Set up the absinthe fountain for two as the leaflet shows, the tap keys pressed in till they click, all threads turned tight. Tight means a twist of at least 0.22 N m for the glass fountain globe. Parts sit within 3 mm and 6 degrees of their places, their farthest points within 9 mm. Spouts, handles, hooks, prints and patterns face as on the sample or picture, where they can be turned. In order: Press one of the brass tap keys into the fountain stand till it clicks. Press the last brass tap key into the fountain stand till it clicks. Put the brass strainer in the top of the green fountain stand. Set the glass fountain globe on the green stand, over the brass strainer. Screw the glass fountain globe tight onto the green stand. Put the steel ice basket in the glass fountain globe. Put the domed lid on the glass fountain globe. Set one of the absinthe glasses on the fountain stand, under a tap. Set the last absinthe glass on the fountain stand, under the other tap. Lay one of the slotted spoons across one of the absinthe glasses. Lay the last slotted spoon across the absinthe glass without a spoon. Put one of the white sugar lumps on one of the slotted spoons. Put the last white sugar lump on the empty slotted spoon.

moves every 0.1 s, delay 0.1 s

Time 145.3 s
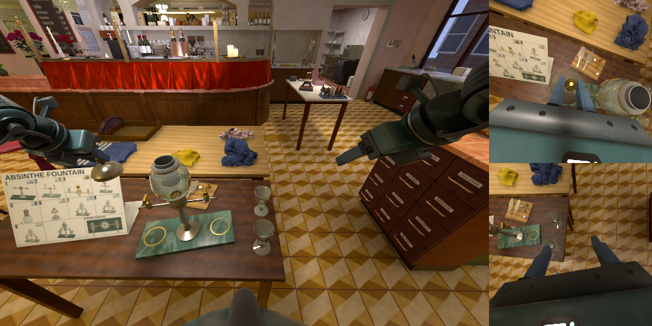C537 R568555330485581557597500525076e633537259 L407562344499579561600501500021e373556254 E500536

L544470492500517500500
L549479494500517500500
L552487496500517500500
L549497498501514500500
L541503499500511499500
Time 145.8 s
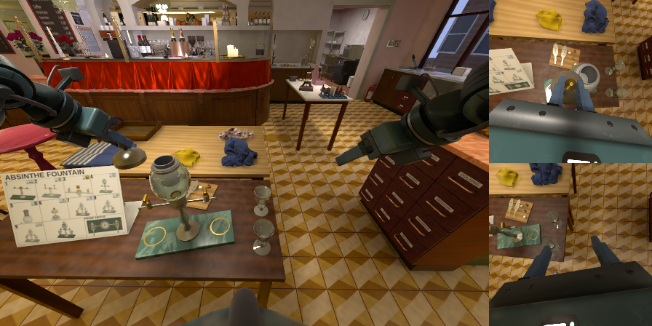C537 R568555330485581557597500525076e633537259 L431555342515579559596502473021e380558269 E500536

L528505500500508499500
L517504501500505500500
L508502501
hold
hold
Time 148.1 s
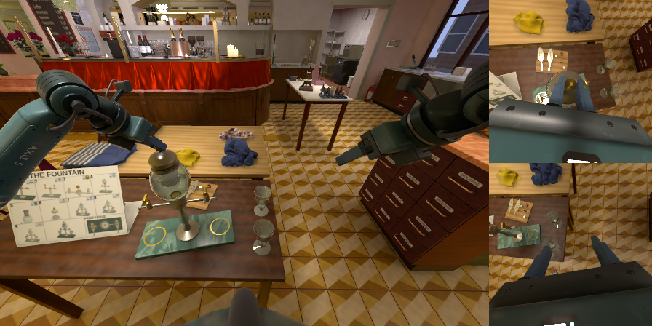C537 R568555330485581557597500525076e633537259 L442562351521579558594501465021e387562277 E500536

L500504500500500500519
hold
hold
hold
L500500499
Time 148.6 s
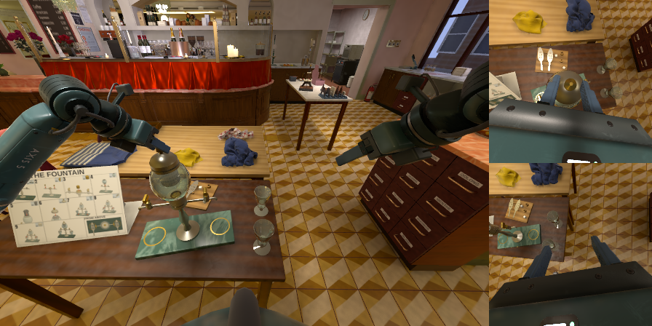C537 R568555330485581557597500525076e633537259 L442563352521579558594501465040e387563277 E500536

L500497498
L499492496
L498484494
L497479491
L496479487499499500500
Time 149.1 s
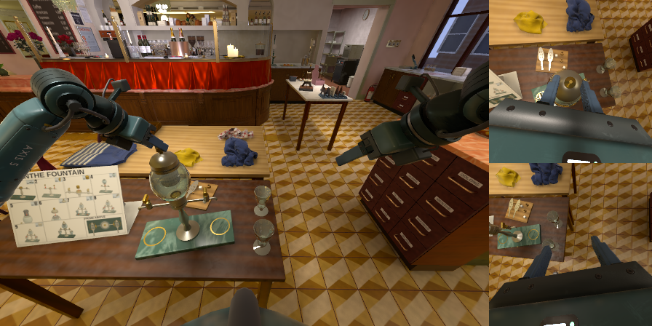C537 R568555330485581557597500525076e633537259 L441558349521579558594501466040e386560278 E500536

L495482482499498500500
L495491473498496500500
L495500466498495500500
L496506466498496501500
L497509471498497501500
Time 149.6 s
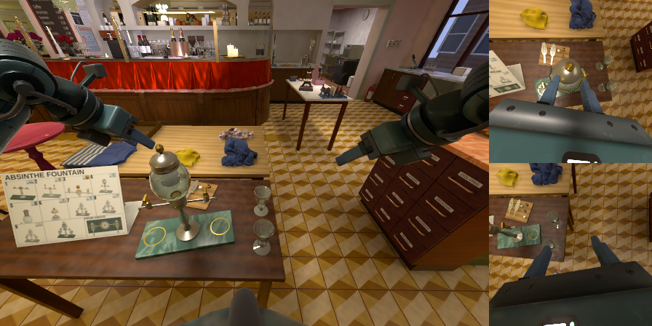C537 R568555330485581557597500525076e633537259 L439554334516580557596501472040e381557272 E500536

L498508480
L499505487499499500500
L499502494
hold
hold
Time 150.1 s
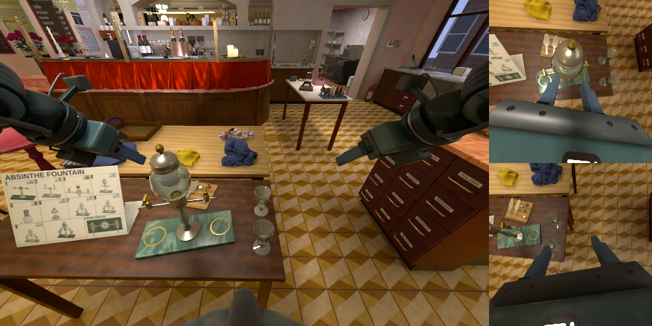C537 R568555330485581557597500525076e633537259 L438556328515581557596501474040e379557267 E500536

hold
hold
Re499509505
Re498514508
Re498514508
Re497514507 Le501501501
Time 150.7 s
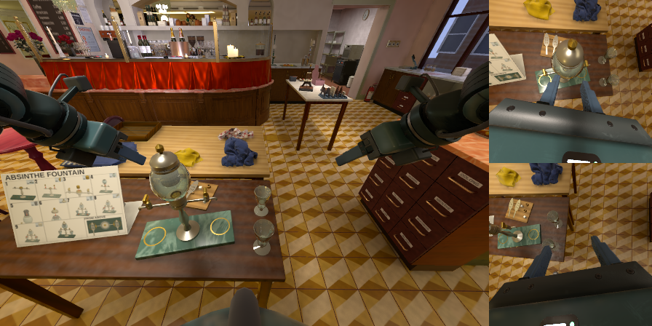C537 R568555330485581557597500525076e633541261 L438556328515581557596501474040e379557267 E500536

Re496516508
Re495516509
Re495520510
Re492520512
R499499501e491524514
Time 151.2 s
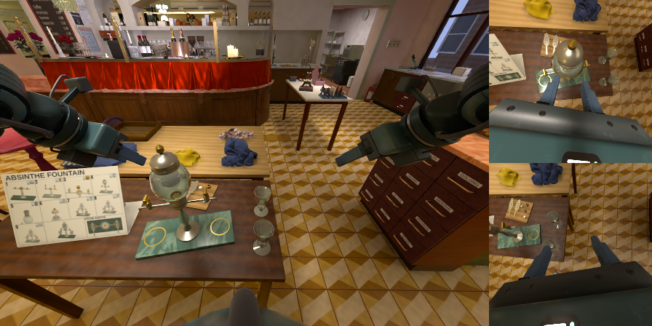C537 R568555330485581557597500525076e630551267 L438556328515581557596501474040e379557268 E500536

Re489524515
R500500500e487525515
Re487521513
hold
R500500500501500500500
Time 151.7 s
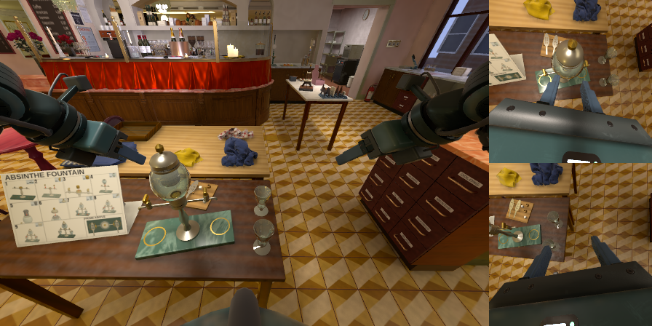C537 R568555330485581557597500525076e624562273 L438556328515581557596501474040e379557267 E500536

hold
hold
R500500501500500500518
R498504502
R496510504499499500500e503499497
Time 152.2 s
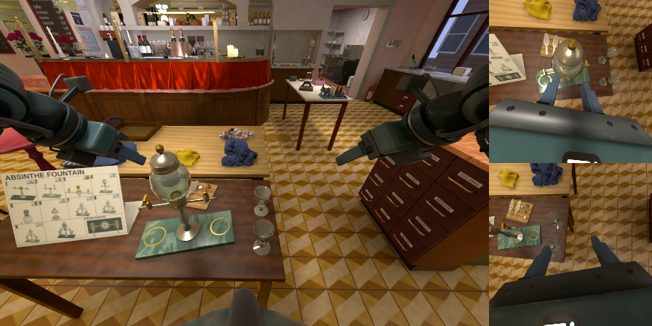C537 R568555330485581557597500525081e624562272 L438556328515581557596501474040e379557267 E500536

R493519508499497500500e504499494
R490527512499495500500
R487535516499494500500
R485541519499494499500
R483544520499495499500
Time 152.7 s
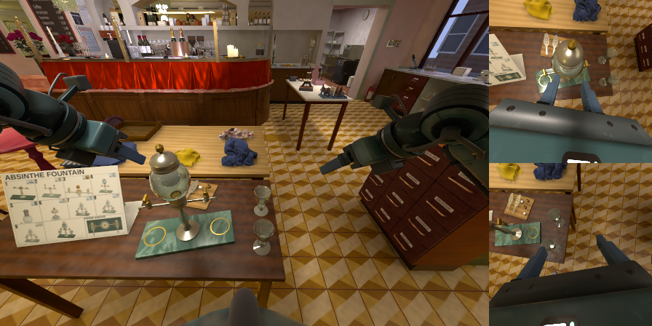C537 R563568336482582554595500532094e623566271 L438556328515581557596501474040e379557268 E500536

R482543520499495500500
R482542520500495500500
R482543520500496500500
R482543520500497500500
R481542520500497500500
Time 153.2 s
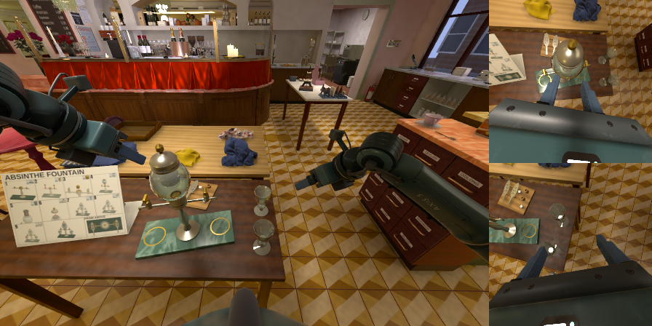C537 R553592348478583551592500540094e616577274 L438556328515581557596501474040e379557268 E500536

R481542520499496500500
R481541520499497500500
R480542520500497499500
R480542520500497499500
R480541520500498500500
